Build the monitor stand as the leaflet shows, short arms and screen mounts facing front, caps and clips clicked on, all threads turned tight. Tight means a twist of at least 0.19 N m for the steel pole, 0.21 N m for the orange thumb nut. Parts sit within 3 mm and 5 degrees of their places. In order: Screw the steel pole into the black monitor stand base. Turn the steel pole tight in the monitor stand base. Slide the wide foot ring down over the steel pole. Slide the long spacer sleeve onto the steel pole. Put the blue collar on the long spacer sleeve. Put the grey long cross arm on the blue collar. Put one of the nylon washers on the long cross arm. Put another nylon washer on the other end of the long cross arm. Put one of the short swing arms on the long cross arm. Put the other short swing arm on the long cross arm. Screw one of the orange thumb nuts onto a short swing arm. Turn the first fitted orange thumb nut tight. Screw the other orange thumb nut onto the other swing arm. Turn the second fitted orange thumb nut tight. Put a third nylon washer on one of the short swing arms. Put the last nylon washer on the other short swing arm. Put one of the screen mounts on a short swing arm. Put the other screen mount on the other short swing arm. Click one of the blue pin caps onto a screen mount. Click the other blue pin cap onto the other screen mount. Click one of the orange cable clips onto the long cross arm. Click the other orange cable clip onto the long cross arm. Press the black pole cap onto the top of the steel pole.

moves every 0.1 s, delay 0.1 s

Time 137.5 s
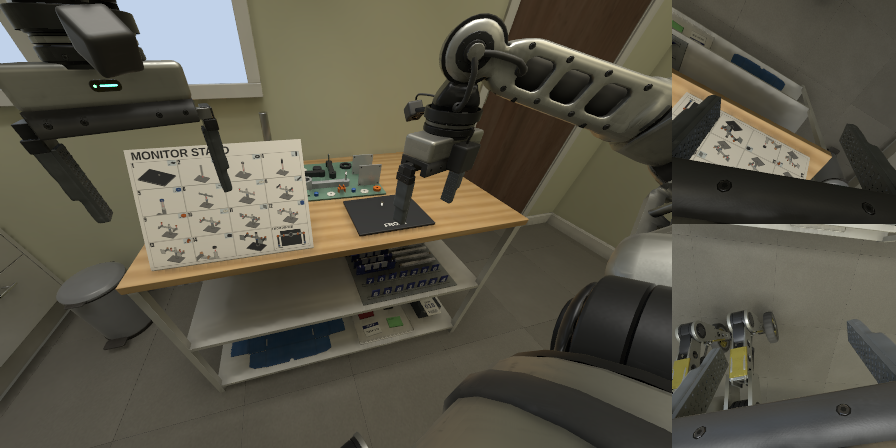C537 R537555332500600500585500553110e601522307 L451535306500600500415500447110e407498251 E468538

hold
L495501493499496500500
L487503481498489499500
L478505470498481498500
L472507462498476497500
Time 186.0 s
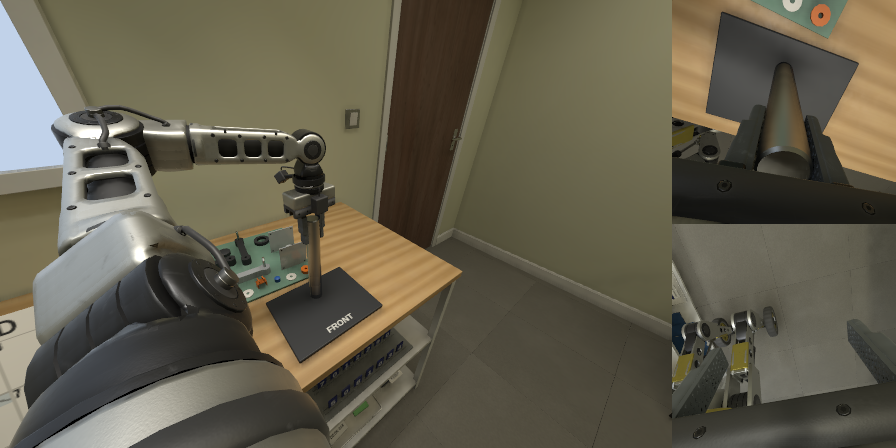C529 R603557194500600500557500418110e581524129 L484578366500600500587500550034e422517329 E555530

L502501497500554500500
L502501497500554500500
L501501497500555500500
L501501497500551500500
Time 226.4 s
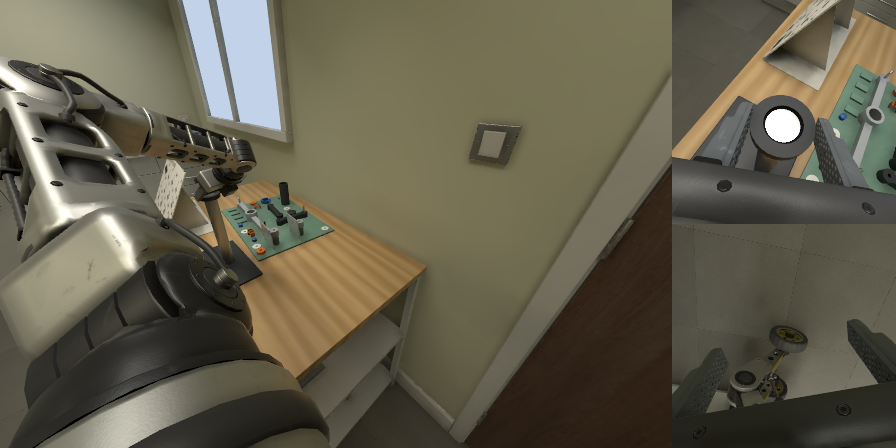C529 R582629134500600500457500409110e523540110 L405564404430559540550500587056e418505319 E555530

hold
hold
hold
hold
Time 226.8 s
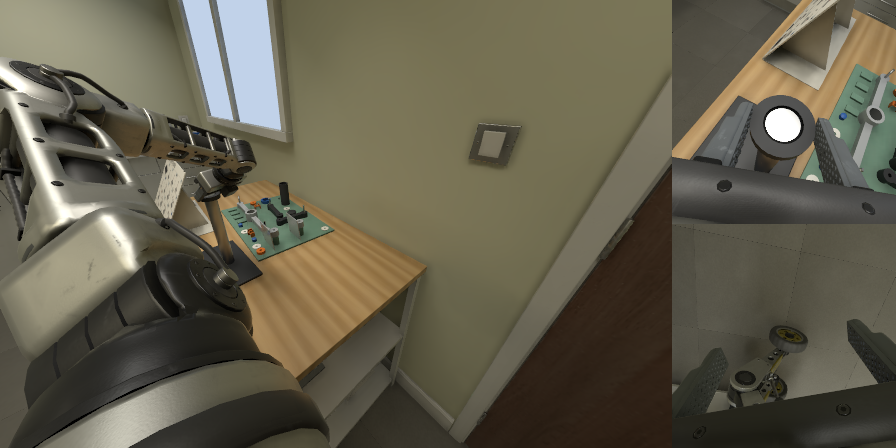C529 R582629134500600500457500409110e523540110 L405564403430559541550500587056e418505319 E555530

L500499500
hold
hold
hold
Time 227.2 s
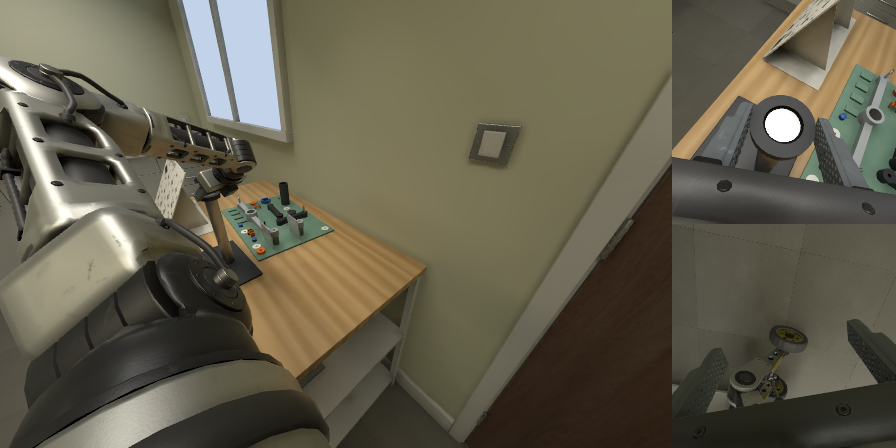C529 R582629134500600500457500409110e523540110 L405563403430559541550500587056e418505319 E555530

L500509500
L500519500
L500526500
L500528500
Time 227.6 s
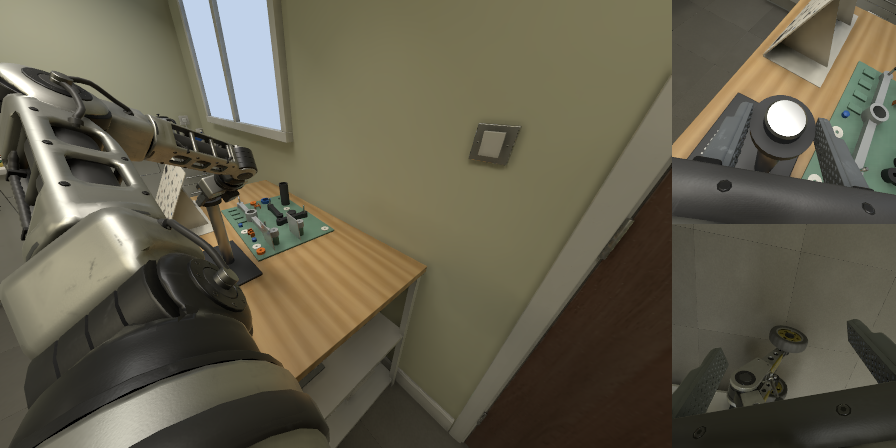C529 R582629134500600500457500409110e523540109 L405570403430559541550500587056e418507321 E555530

L500528500
L500528500
L500528500
L500528500
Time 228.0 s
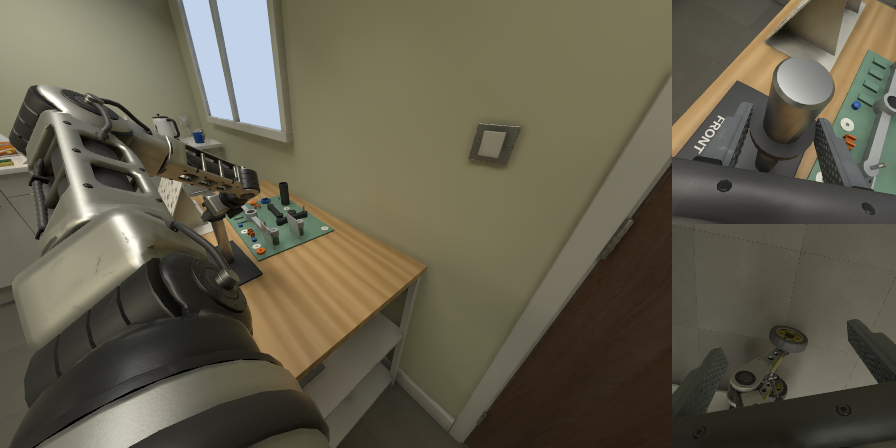C529 R582629134500600500457500409110e523540110 L405581404430559541550500587056e419511324 E555530

L500527500
L500527500
L500528500
L500528500
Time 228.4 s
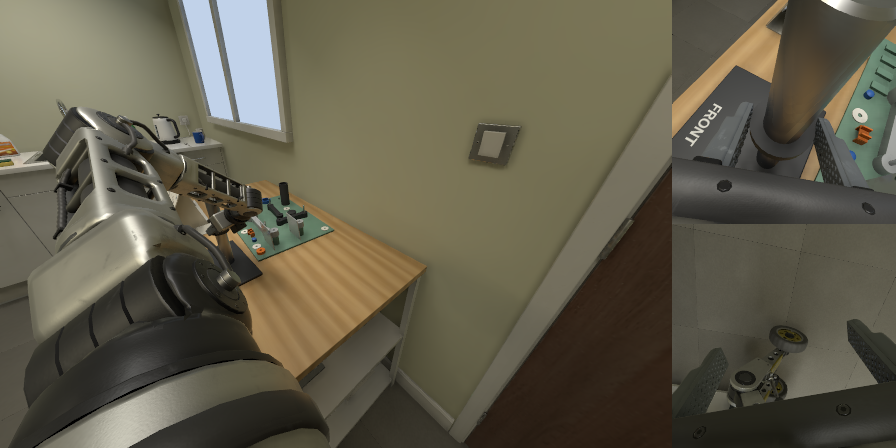C529 R582629134500600500457500409110e523540110 L405594403430559540550500587056e421517328 E555530

L501528500
L501528500
L500528500
L500527500
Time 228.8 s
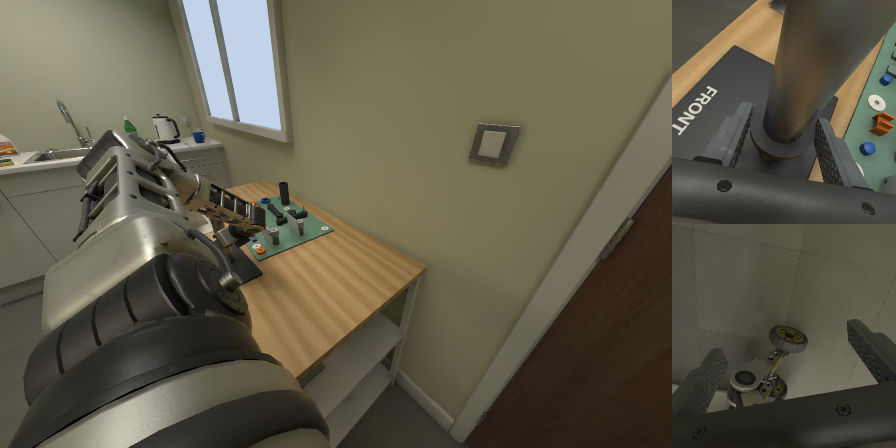C529 R582629134500600500457500409110e523540110 L405608403430559540550500587056e423526333 E555530

L500527500
L500527500
L500523500
L500517500
